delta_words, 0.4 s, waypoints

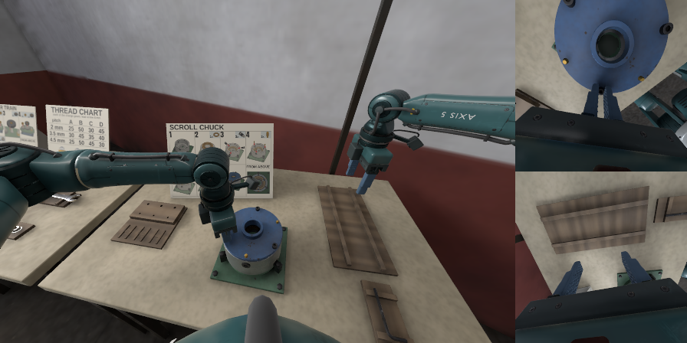R 283 321 386, 0 100 0, -6 0 -100, 71. L -81 396 260, 1 100 -1, 33 -1 -94, 11. Base. Camera 522, 0 60 80, 100 0 0

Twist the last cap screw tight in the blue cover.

R left 1 tipaway 0 L left 3 away 1 tipaway 1 cw 55 close 11 B500500500
